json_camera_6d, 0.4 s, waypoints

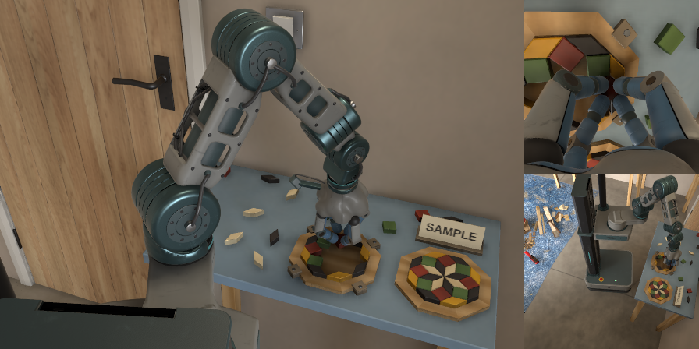R 169 124 1174, 9 67 73, 91 -36 22, 16, tips 0 -18 158, 16 0 158, 0 16 157, -17 0 158. Base. Camera 1626, -1 -81 -58
{"arm": {"position": [0.169, 0.124, 1.174], "rotation": [-0.413, -0.643, 0.645, 0.906, -0.363, 0.219], "gripper": 0.016, "thumb": [0.000, -0.018, 0.158], "index": [0.016, 0.000, 0.158], "middle": [0.000, 0.016, 0.157], "ring": [-0.017, 0.000, 0.158]}, "base": [0.000, 0.000, 0.000]}

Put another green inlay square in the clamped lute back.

{"arm": {"position": [0.205, 0.095, 1.170], "rotation": [-0.338, -0.636, 0.693, 0.938, -0.284, 0.196], "gripper": 0.035, "thumb": [0.000, -0.027, 0.157], "index": [0.026, 0.000, 0.158], "middle": [0.000, 0.027, 0.157], "ring": [-0.028, 0.000, 0.158]}, "base": [0.000, 0.000, 0.000]}
